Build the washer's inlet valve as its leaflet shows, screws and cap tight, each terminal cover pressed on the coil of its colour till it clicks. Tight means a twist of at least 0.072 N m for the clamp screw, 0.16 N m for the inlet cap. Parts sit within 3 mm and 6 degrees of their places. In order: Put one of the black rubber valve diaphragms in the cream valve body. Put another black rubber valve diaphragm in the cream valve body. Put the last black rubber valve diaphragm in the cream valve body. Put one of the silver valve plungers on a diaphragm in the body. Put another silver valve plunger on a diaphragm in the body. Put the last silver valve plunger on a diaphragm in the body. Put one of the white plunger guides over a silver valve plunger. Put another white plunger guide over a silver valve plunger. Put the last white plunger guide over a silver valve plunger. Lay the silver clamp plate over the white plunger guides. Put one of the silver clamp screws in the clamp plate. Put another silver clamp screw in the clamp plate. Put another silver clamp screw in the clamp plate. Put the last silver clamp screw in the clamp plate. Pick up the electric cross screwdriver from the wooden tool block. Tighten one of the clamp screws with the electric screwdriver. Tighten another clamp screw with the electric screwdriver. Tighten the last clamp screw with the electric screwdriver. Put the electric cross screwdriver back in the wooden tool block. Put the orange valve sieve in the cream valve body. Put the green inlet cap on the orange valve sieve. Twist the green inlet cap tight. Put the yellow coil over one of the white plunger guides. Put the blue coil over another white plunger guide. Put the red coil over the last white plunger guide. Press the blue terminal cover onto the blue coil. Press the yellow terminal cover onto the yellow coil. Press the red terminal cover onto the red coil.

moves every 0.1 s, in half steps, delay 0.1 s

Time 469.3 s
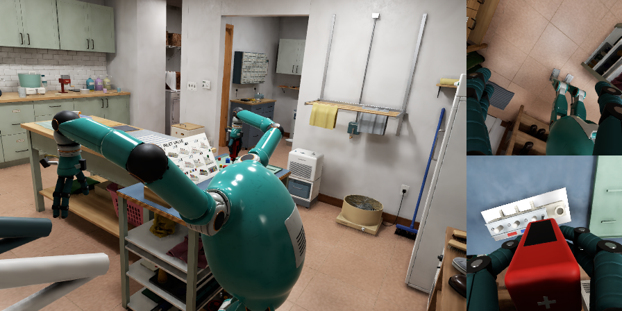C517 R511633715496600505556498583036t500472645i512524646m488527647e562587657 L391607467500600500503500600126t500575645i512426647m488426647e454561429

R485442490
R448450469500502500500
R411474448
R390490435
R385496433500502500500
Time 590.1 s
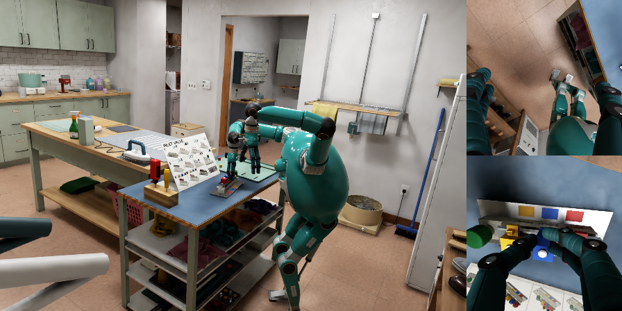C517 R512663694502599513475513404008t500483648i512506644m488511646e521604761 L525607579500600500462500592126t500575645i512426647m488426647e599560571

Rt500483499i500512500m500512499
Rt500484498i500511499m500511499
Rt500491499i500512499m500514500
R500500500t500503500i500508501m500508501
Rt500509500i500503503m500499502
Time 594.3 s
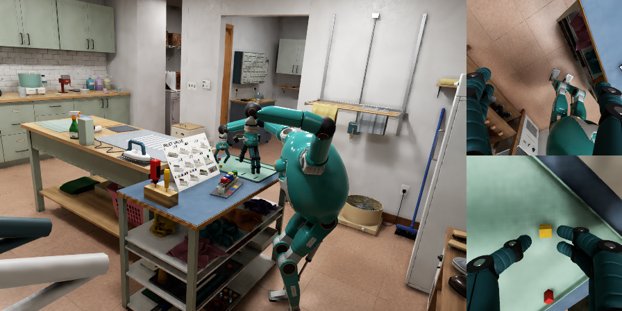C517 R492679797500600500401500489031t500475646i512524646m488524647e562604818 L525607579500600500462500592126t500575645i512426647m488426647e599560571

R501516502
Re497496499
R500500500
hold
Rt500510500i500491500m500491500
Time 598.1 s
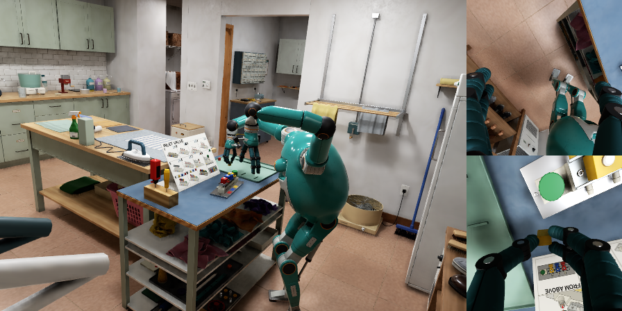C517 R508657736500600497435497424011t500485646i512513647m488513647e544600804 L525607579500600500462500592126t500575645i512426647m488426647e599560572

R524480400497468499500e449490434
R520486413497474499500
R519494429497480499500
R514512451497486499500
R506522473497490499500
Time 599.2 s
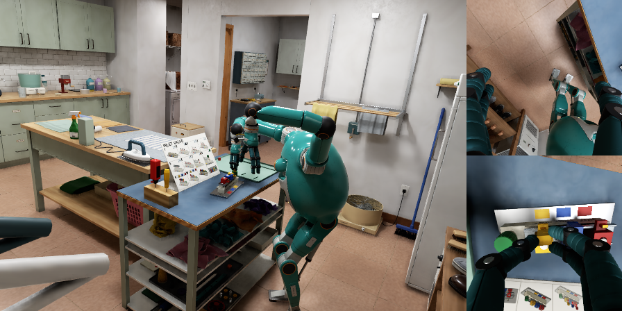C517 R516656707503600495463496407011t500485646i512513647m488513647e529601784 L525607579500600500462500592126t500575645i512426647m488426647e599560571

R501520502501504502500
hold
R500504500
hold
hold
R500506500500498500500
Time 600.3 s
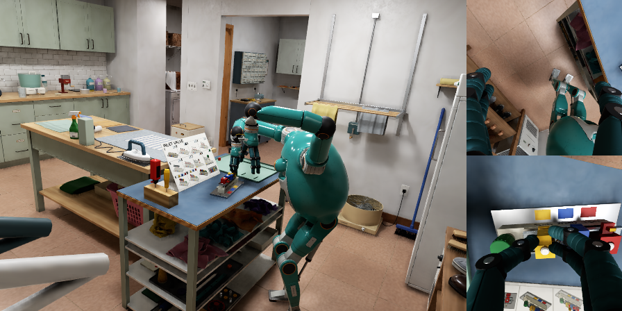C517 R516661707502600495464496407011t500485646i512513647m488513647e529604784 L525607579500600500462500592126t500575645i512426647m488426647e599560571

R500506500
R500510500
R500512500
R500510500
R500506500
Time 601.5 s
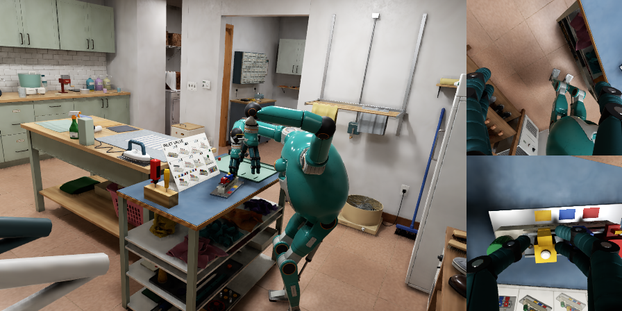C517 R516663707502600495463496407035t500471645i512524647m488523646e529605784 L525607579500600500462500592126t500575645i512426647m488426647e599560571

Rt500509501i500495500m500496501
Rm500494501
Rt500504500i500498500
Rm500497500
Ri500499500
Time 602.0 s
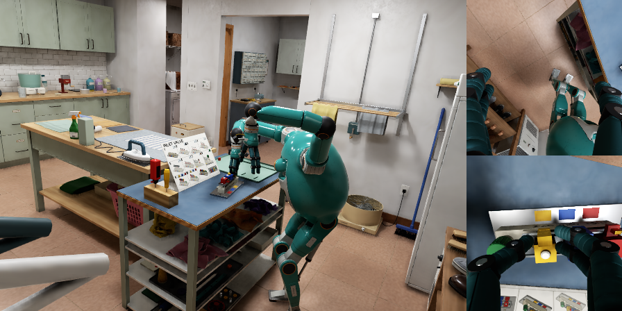C517 R516663707502600495463496407025t500478645i512521647m488521647e529605784 L525607579500600500462500592126t500575645i512426647m488426647e599560571

Rm500499500
hold
R500496500t500496500i500504500m500504500
R499474503
R496452514
R490460552
R482480592e549482572
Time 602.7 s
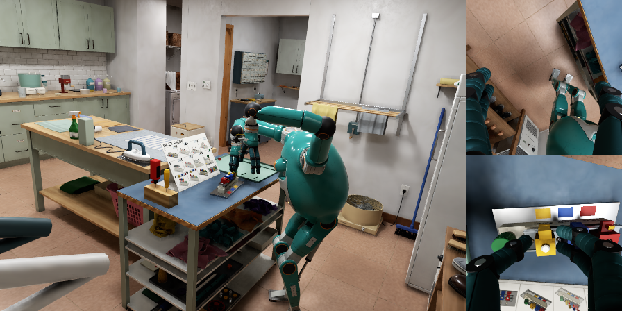C517 R516658708502600495464496407030t500476646i512523647m488523647e529602785 L525607579500600500462500592126t500575645i512426647m488426647e599560571

R478498621
R474506628
R474510628503502501500
R474510628
R474510628
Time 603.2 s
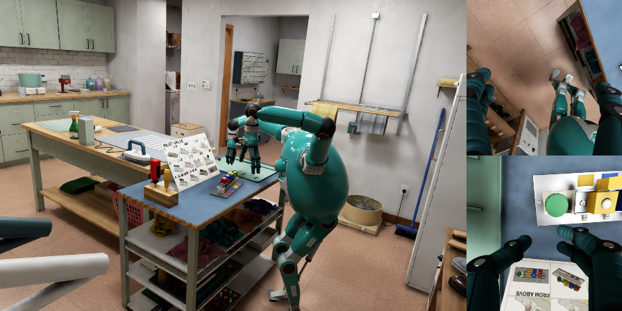C517 R509657738502600495463496407031t500475646i512524647m488524647e546600806 L525607579500600500462500592126t500575645i512426647m488426647e599560571

R474510628503500501500
R474510628e557488534
R474508628503502501500e552484525
R474510628503502501500
R474510628
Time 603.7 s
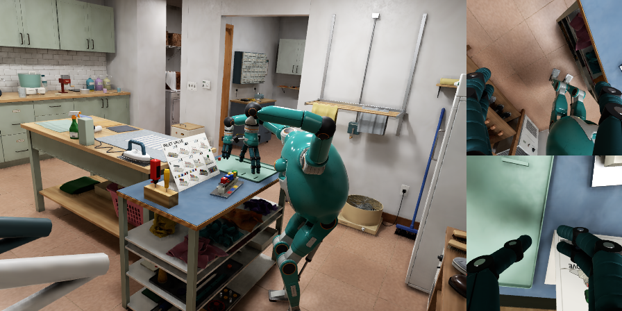C517 R502659773501600496462497407031t500475646i512524647m488524647e563598817 L525607579500600500462500592126t500575645i512426647m488426647e599560571

R473508631503500501500
R474510628504500501500
R474510628
R476510626503500503500
R477508617503502503500
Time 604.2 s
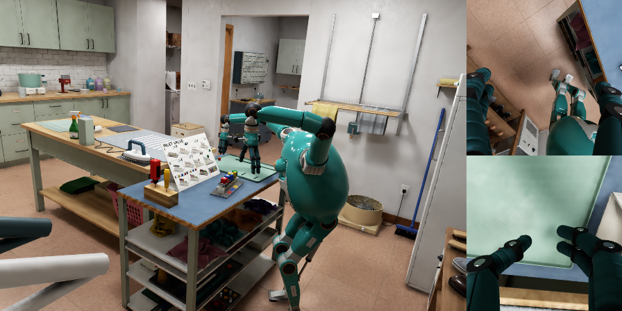C517 R495662808501600498462498408031t500475646i512524647m488524647e568599820 L525607579500600500462500592126t500575645i512426647m488426647e599560571

R478508606
R481514590e467512488
R484520573e466514486
R488526546
R494536521
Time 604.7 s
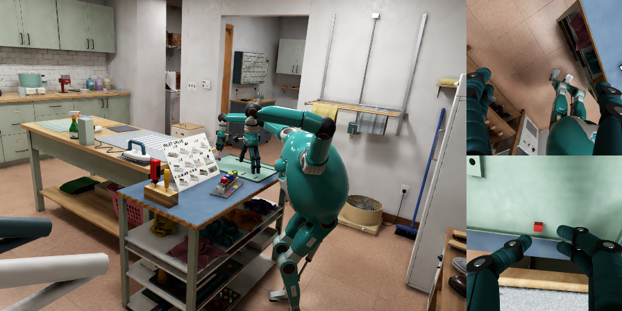C517 R489665835500600498461498408031t500475646i512524647m488524647e562603818 L525607579500600500462500592126t500575645i512426647m488426647e599560571

R498524507503500501500
hold
hold
hold
R497520499502510499500
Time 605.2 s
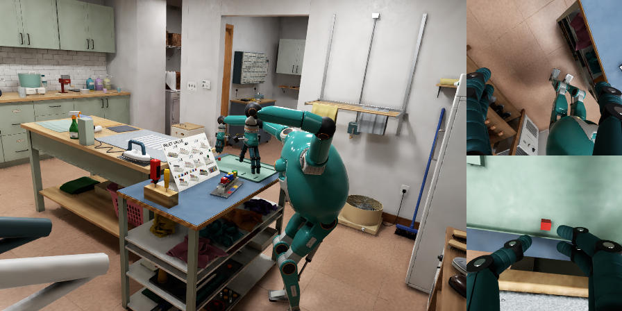C517 R488670838500600499461499408031t500475646i512524647m488524647e560605817 L525607579500600500462500592126t500575645i512426647m488426647e599560571

R497542499502520499500
R499552498500520500500
R500546500500516500500
R500538500
R500530500
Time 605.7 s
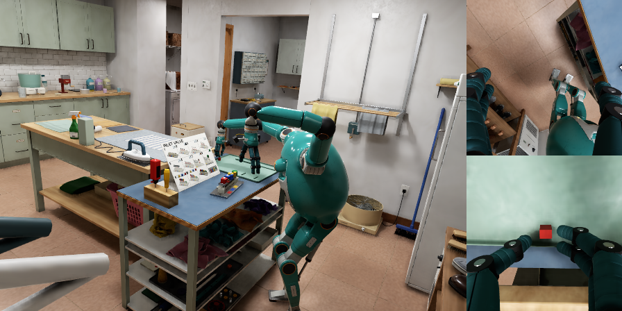C517 R488680837500600500449500414031t500475646i512524647m488524647e559609817 L525607579500600500462500592126t500575645i512426647m488426647e599560571

R500516500
hold
hold
Rt500510500i500491500m500491500
Ri500489500m500489500
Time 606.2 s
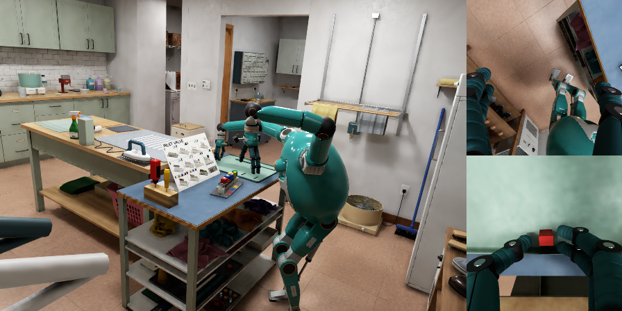C517 R488684837500600500448500414030t500476646i512524647m488523647e559611817 L525607579500600500462500592126t500575645i512426647m488426647e599560571

Rm500491500
hold
Rt500504499i500496499m500497499
Rt500506499i500495498m500496499
Rt500508498i500493497m500494498
Rt500509498i500492497m500493498
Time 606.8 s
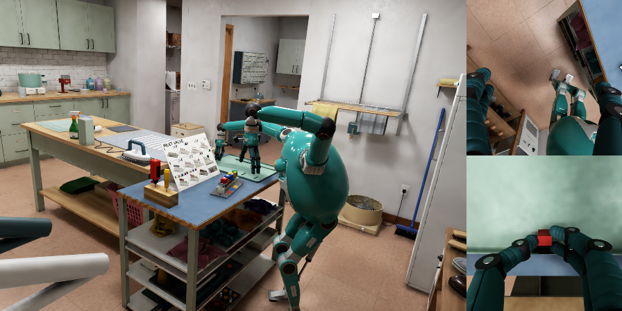C517 R488684837500600500448500414012t500485646i512514647m488514647e559611817 L525607579500600500462500592126t500575645i512426647m488426647e599560571

Rt500509496i500492496m500492497
Rt500510496i500491496m500492497
hold
hold
R500484500
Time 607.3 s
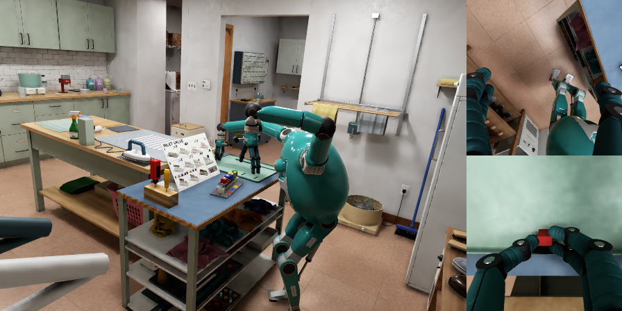C517 R488684837500600500448500414011t500485646i512514646m488514647e559611817 L525607579500600500462500592126t500575645i512426647m488426647e599560571

R500468500
R500460500
R500462500
R500476500
hold
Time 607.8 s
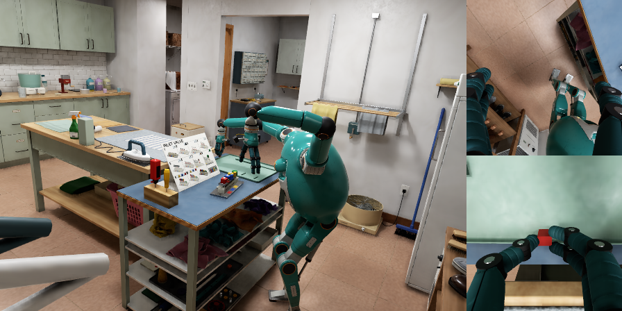C517 R488676837500600500448500414011t500485646i512514646m488514647e560608817 L525607579500600500462500592126t500575645i512426647m488426647e599560571

hold
R501480479
R505460450
R510462415502498499500
R512476387e521470508
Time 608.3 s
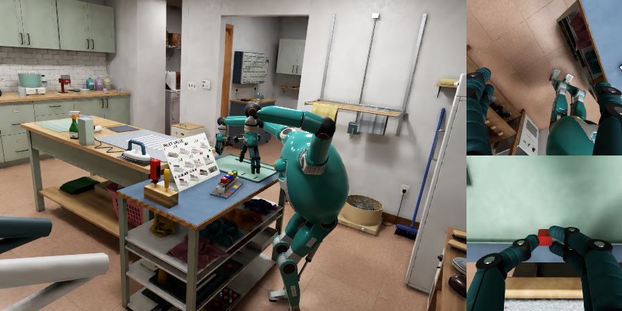C517 R489670830500600501449500414011t500485646i512513646m488514647e562605818 L525607579500600500462500592126t500575645i512426647m488426647e599560571

R512484374499496498500
R512484370
R514488367499496498500
R514484367499496498500
R514484369499496498500
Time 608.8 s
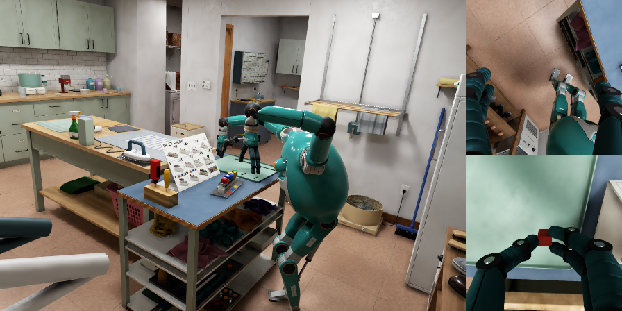C517 R493665796500600502452502412011t500485646i512513646m488514647e564600818 L525607579500600500462500592126t500575645i512426647m488426647e599560572

R514484369499496498500e459500478
R512486370501496497500e450500470
R512486368501496497500e444502464
R512484368500496500500
R514486369499496498500
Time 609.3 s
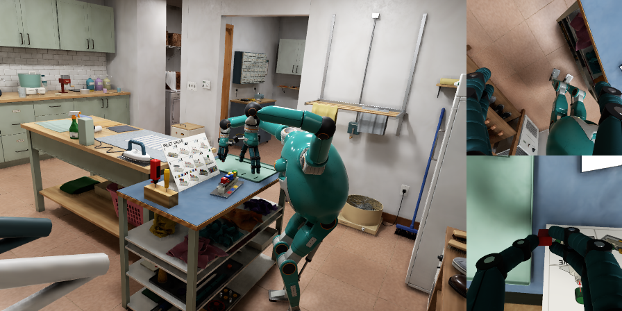C517 R497661761501600503455503411011t500485646i512513646m488514647e553601811 L525607579500600500461500592126t500575645i512426647m488426647e599560572

R514484369501496497500
R514484369502496499500e429500424
R512484370500496500500e433498417
R512484370500496500500e436498407
R512484370500496500500e443494401
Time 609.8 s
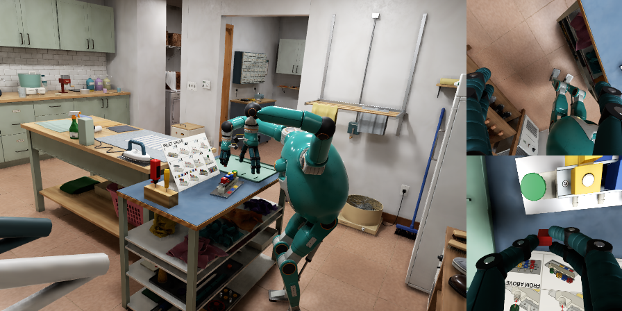C517 R501657726502600505458505409011t500485646i512513646m488514647e534602793 L525607579500600500462500592126t500575645i512426647m488426647e599560572

R515486373499496498500e451490396
R514484380499496498500e460492397
R511486391500496500500
R510496408
R507500424501498502500
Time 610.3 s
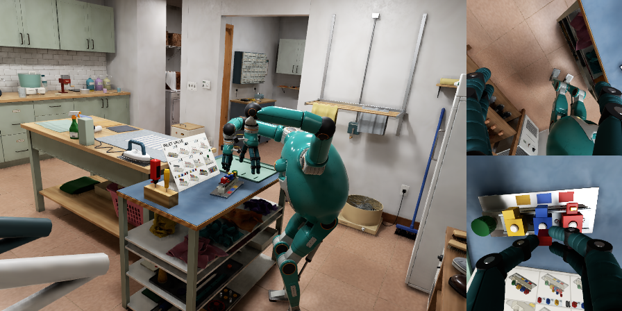C517 R505653694503600506462506408011t500485646i512513646m488514647e522600766 L525607579500600500462500592126t500575645i512426647m488426647e599560571

R506514448
R503524470
R500520487
hold
hold
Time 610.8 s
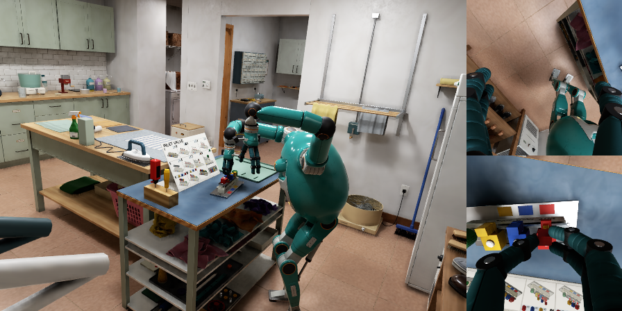C517 R506657684502600506462506408011t500485646i512513646m488514647e520602753 L525607579500600500462500592126t500575645i512426647m488426647e599560571

hold
R504510501
R508520499498502501500
R508516499
hold
R500500500
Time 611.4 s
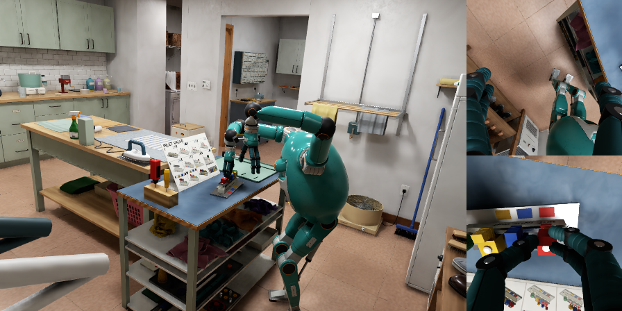C517 R507659683502600505461505408011t500485646i512513646m488514647e520604754 L525607579500600500462500592126t500575645i512426647m488426647e599560571

hold
R500502500
R500508500502498499500
R498512501502496499500
R498510501
hold
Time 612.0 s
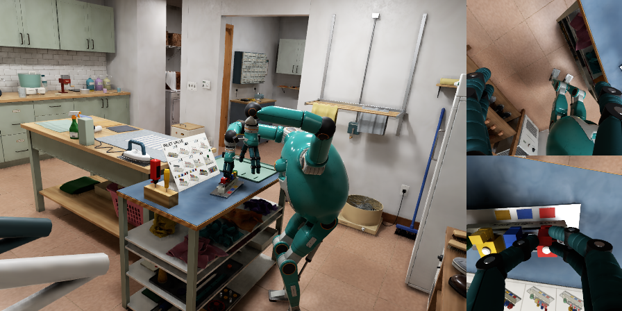C517 R507661684502600506463506407011t500485646i512513646m488514647e520604754 L525607579500600500462500592126t500575645i512426647m488426647e599560571

R500500500
hold
R500500500
R500504500
R500510500
R500512500
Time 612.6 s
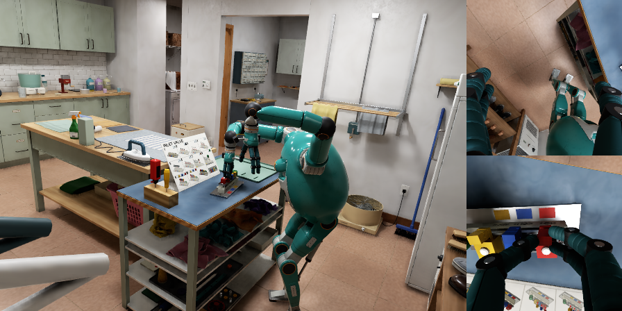C517 R507661684502600506463506407011t500485646i512513646m488514647e520605754 L525607579500600500462500592126t500575645i512426647m488426647e599560571

R500510500
R500506500
R500506500
Rt500502499i500500501m500499500
Rt500503498
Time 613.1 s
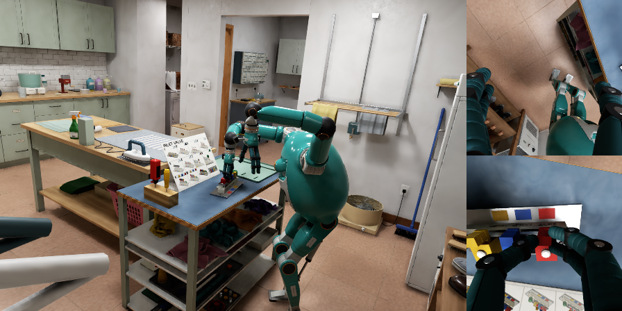C517 R507663683502600506463506407011t500485646i512513646m488513646e520606754 L525607579500600500462500592126t500575645i512426647m488426647e599560571

Rt500494499i500507501m500508501
Rt500489498i500512499m500513500
Rt500485498i500510497m500513499
Rt500495500i500504499m500515500
Rt500503501i500498500m500514501
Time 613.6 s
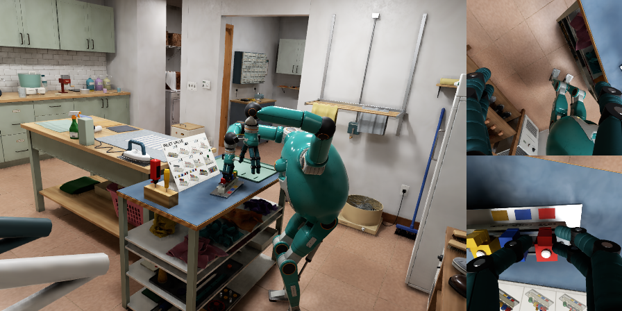C517 R507663684502600506463506407030t500474644i512523646m488519645e520606754 L525607579500600500462500592126t500575645i512426647m488426647e599560571

Rt500507501i500496501m500500501
Rm500493501
Rm500490501
Rt500502500
hold
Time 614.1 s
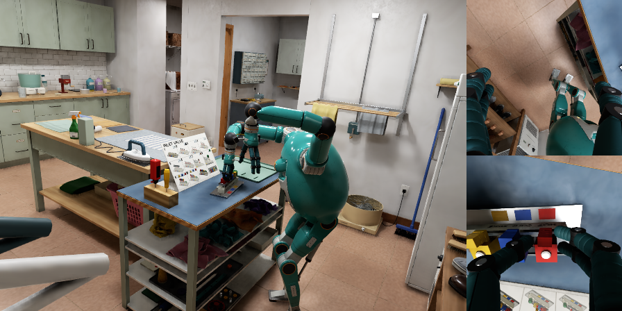C517 R507664684502600506463506407026t500478645i512520646m488523646e519606754 L525607579500600500462500592126t500575645i512426647m488426647e599560571

hold
Rm500498500
Rm500498499
R500496500m500497499
R500476500m500497499
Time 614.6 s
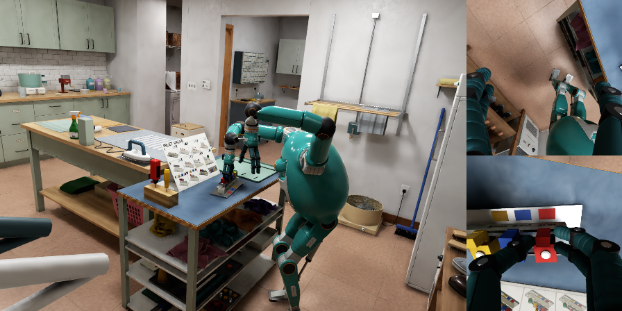C517 R507664683502600506463506407023t500479645i512520646m488520647e519606754 L525607579500600500462500592126t500575645i512426647m488426647e599560571

R501452502m500499500e504466499
R508428504m500501500
R516418510
R526420515
R531426519
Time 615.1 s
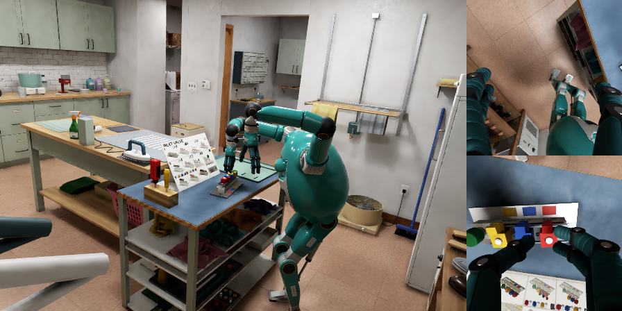C517 R508652684502600506463506407022t500479645i512520646m488518646e521598755 L525607579500600500462500592126t500575645i512426647m488426647e599560571

R531438519
R527448519e514456517
R524456515e518448515
R518466511e514462510
R510480505
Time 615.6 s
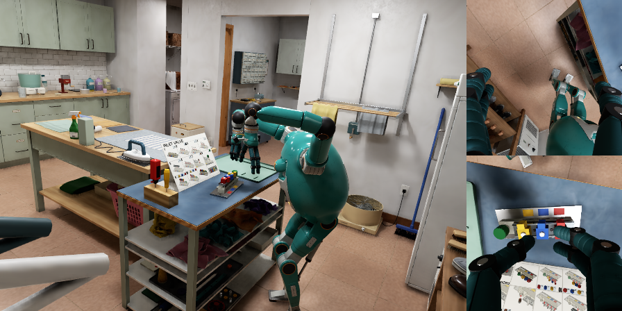C517 R516634690501600506463506407023t500479645i512520646m488519646e524586760 L525607579500600500462500592126t500575645i512426647m488426647e599560571

R503496503
hold
hold
Rt500495500i500505500m500506500
Rt500487500i500513500m500514500
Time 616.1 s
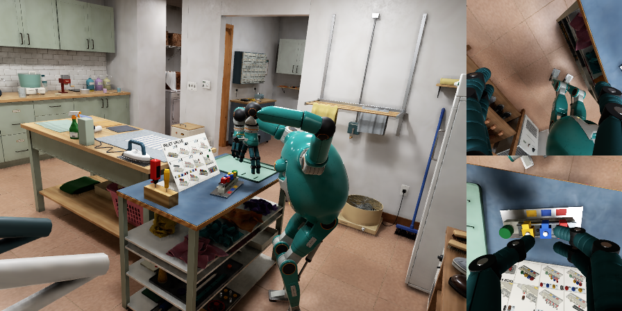C517 R518631691502600506463506407023t500479645i512520646m488519646e525584761 L525607579500600500462500592126t500575645i512426647m488426647e599560571

Rt500479500i500521500m500521500
Rt500477500i500523500m500523500
hold
Ri500509500m500509500
hold
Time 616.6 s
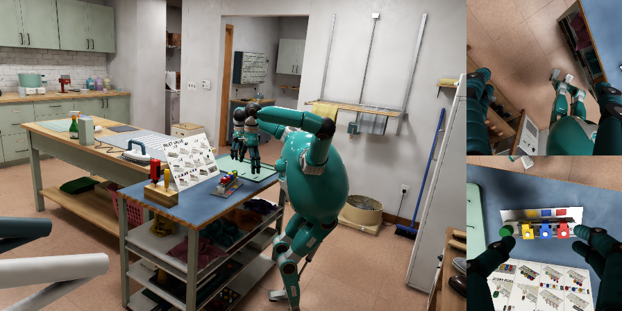C517 R517631690502600506463506407075t500453646i512546646m488545646e525584761 L525607579500600500462500592126t500575645i512426647m488426647e599560571

hold
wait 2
R485518492498498501500t500509500i500491500m500491500
R472538486496496501500t500513500i500488500m500488500
R465560482496494501500i500488500m500488500
R463570483494494502500t500511500i500488500m500488500
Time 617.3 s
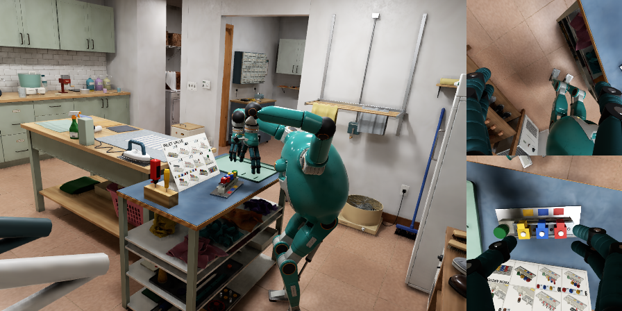C517 R515635689501600505464505407065t500459646i512541647m488541647e524587760 L525607579500600500462500592126t500575645i512426647m488426647e599560571

R470570485494494502500t500511500i500488500m500488500
R477562488495494504500t500512500i500488500m500488500
R485552494t500504499i500497499m500497499e496524501
R492542496496498501500t500515495i500489497m500489497e498514501
R497522499t500502500i500498500m500498500e499510503
